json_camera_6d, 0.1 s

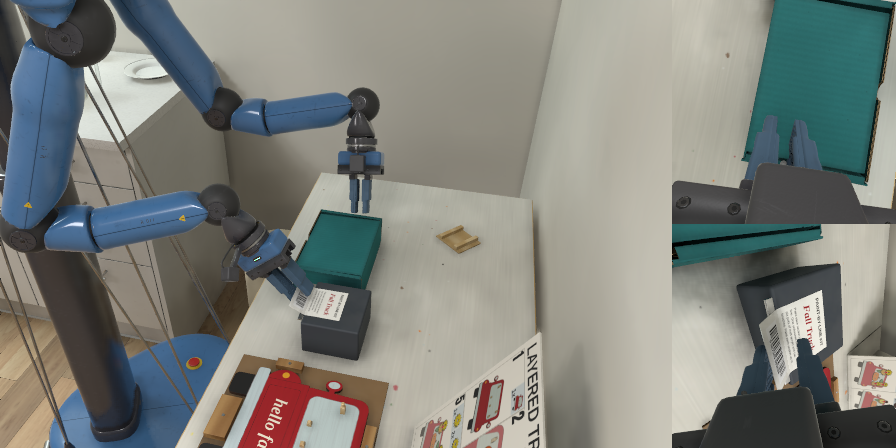R -69 125 1116, 62 71 32, 75 -41 -53, 26. L 54 -36 1305, -2 100 9, -97 -4 25, 14. Base. Camera 853, 0 -81 -59
{"right": {"position": [-0.069, 0.125, 1.116], "rotation": [0.244, -0.569, 0.785, 0.745, -0.408, -0.527], "gripper": 0.026}, "left": {"position": [0.054, -0.036, 1.305], "rotation": [-0.256, 0.082, -0.963, -0.967, -0.040, 0.254], "gripper": 0.014}, "base": [0.000, 0.000, 0.000]}

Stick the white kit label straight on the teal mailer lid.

{"right": {"position": [-0.068, 0.125, 1.116], "rotation": [0.244, -0.569, 0.785, 0.745, -0.409, -0.528], "gripper": 0.000}, "left": {"position": [0.073, -0.042, 1.317], "rotation": [-0.257, 0.086, -0.963, -0.966, -0.036, 0.254], "gripper": 0.013}, "base": [0.000, 0.000, 0.000]}
